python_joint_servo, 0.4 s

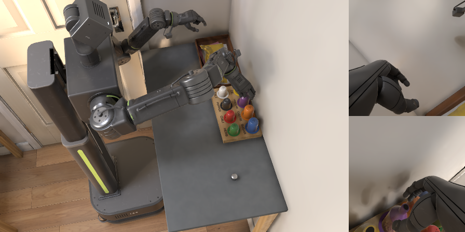R joints 107 2 -130 77 78 -77 145, 617 -59 109, 24 5 -97, 45 -89 6, 47, tips 13 9 105, 20 69 106, 5 69 105, -8 34 55, -18 33 50. L joints 5 23 8 138 19 -67 11, 508 268 196, 62 -2 -79, -79 3 -62, 17, tips 12 -19 105, 13 -61 106, 5 -36 62, -8 -34 55, -18 -33 50. Torso joints 685. Base. Camera 216 -834 1311, 6 52 -85, 97 -22 -6
right.servo_j([1.862, 0.030, -2.272, 1.341, 1.363, -1.350, 2.523])
right.gripper.move(0.047)
right.move_thumb(0.013, 0.009, 0.105)
right.move_index(0.020, 0.069, 0.106)
right.move_middle(0.005, 0.069, 0.105)
right.move_ring(-0.008, 0.034, 0.055)
right.move_little(-0.018, 0.033, 0.050)
left.servo_j([0.085, 0.401, 0.145, 2.403, 0.332, -1.168, 0.190])
left.gripper.move(0.017)
left.move_thumb(0.012, -0.019, 0.105)
left.move_index(0.013, -0.061, 0.106)
left.move_middle(0.005, -0.036, 0.062)
left.move_ring(-0.008, -0.034, 0.055)
left.move_little(-0.018, -0.033, 0.050)
torso.move(0.685)
base.move(0.000, 0.000, 0.000)

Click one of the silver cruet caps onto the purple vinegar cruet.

right.servo_j([2.026, 0.202, -2.303, 1.640, 1.342, -1.327, 2.528])
right.move_thumb(0.013, 0.010, 0.105)
right.move_ring(-0.008, 0.034, 0.056)
left.servo_j([0.086, 0.401, 0.144, 2.404, 0.330, -1.170, 0.191])
left.move_index(0.012, -0.062, 0.106)
left.move_little(-0.018, -0.033, 0.049)
